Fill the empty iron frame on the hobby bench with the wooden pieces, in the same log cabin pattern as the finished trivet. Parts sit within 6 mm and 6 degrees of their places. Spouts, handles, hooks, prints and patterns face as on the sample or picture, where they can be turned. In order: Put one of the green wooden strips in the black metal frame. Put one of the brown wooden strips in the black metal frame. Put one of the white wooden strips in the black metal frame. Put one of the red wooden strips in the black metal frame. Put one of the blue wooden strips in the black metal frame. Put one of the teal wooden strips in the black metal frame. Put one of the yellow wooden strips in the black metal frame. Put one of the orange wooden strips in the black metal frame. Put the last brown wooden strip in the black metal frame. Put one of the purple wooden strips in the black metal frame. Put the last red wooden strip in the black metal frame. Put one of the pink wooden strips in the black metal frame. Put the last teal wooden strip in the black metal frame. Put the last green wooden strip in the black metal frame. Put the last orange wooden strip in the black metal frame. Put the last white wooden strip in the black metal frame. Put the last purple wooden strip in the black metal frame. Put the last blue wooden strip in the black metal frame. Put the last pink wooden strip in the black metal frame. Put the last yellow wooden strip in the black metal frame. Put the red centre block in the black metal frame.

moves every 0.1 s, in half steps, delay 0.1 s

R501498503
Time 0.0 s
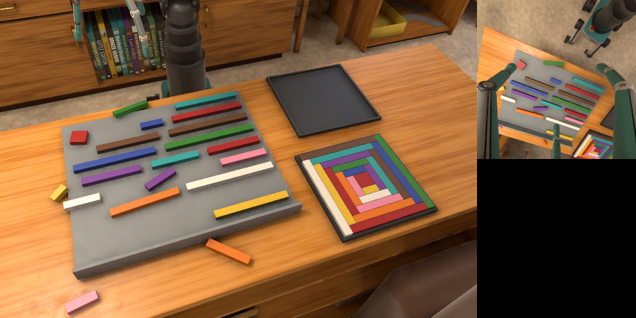C551 R439629438500600500598500522175t500404700i583548700m417548700e358569473

B503503501
B509511505
B518522509
B526533514
B533541517
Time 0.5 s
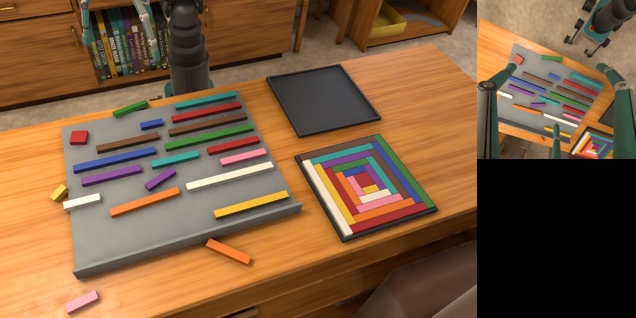C551 R454629432501600500597499525175t500404700i583548700m417548700e371569465

B537546519
B538548520
B537546520
B534541518
B529534516
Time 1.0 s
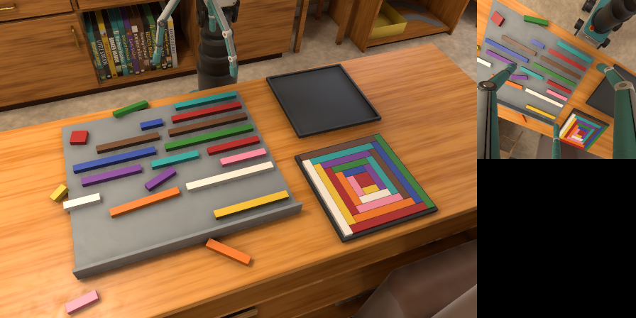C551 R492628420500600500595500531175t500404700i583548700m417548700e407569446

B522526512
B514516507
hold
hold
hold
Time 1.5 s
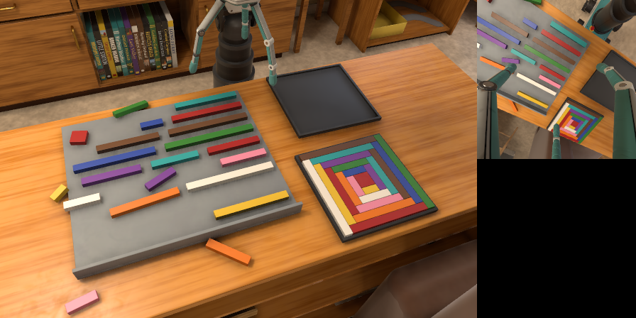C551 R503628416500600500594500533175t500404700i583548700m417548700e417570441

hold
hold
hold
hold
hold
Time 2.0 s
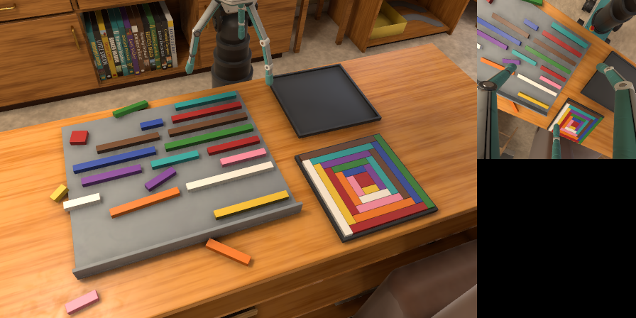C551 R502629416500600500594500533175t500404700i583548700m417548700e418569440

hold
hold
R491480505500494500500t500501500i499500500m501500500
R480466506500488500500t500507500i494497500m506497500
R456470508500474500500t500512500i490494500m510494500
R440490510500464500500t500511500i491494500m510494500
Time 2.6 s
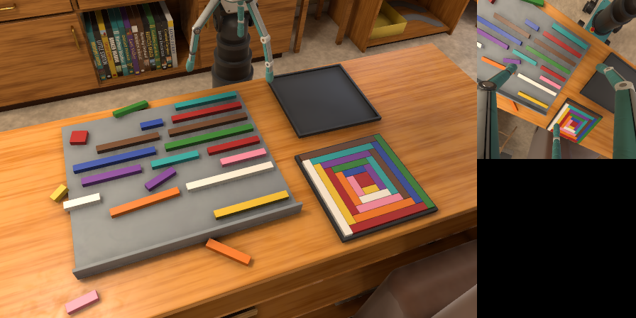C551 R501625416500600500593500537169t500409700i578546700m422546700e416569442

R440520510500454500500t500511500i491494500m509494500
R455544508500452500500t500511500i491495500m509494500
R471560506499450502500t500511500i491495500m509495500
R482566505499450502500t500511500i490495500m510495500
R489566506499450502500t500511500i490495500m510495500
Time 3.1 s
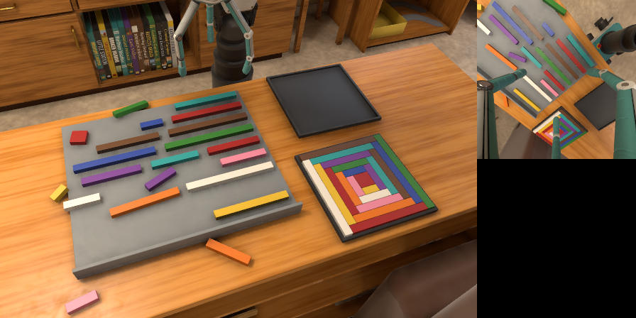C551 R490632418500600500576500565131t500429700i563536700m438536700e407577444

R491564505500450500500t500511500i490495500m510495500e479534502
R494564504500450500500t500511500i490494500m510494500e479530503
R494566504500450500500t500511500i490494500m510494500
R496564505500450500500t500511500i490494500m510494500
R497564503500450500500t500512500i490494500m510494500
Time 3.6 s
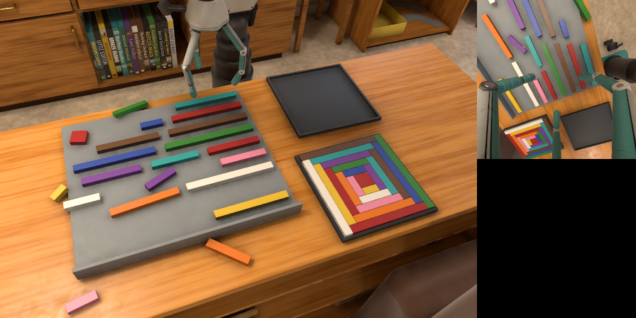C551 R488646418500600500548500588093t500448700i546527700m454527700e404583444

R498564504500450500500t500512500i490494500m510494500
R498566504500450500500t500512500i490494500m510494500
R498566504498450499500t500512500i489494500m511494500
R498568504498450499500t500513500i489494500m511494500
R499568502498452499500t500506500i490494500m509494500
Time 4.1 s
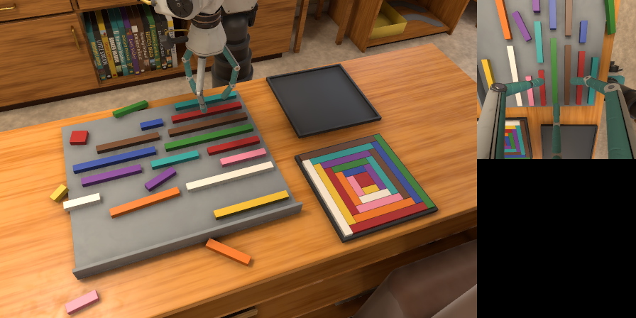C551 R488661418500600500513500599054t500468700i530517700m471517700e403590443

R498570504500452500500t500504500i495497500m505497500e491526500
R501574503500452500500t500504499i497498499m503498499
R501576503500452500500t500502500i499499500m501499500
R501574503500458500500
R501568503500468500500t500499500
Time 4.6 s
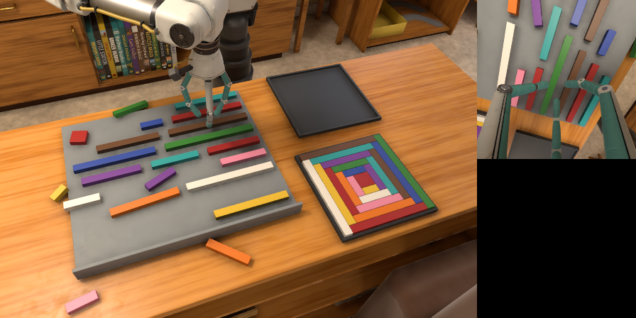C551 R487678418500600500475500597037t500475700i522513700m478512700e403596441

R501546503498480499500
hold
R501506503
hold
hold
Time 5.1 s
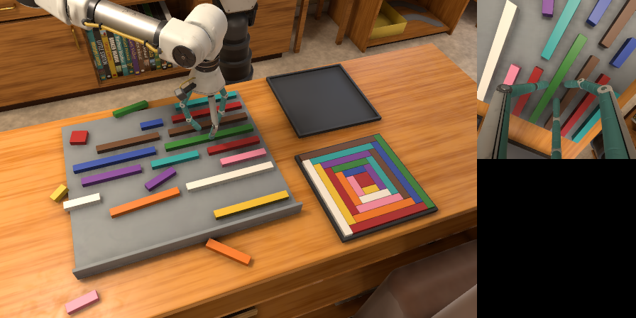C551 R487684418500600500466500594037t500475699i522512700m478512700e402598441

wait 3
R503494503
hold
hold
R503496503
hold
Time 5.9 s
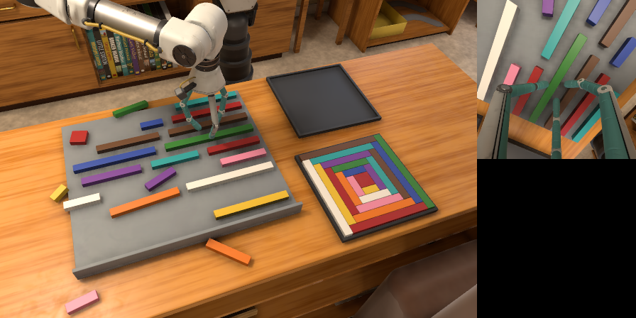C551 R487684418500600500467500594037t500475699i522512700m478512700e403598441

hold
R504512502
R504524500
R503530499
R502524501
hold
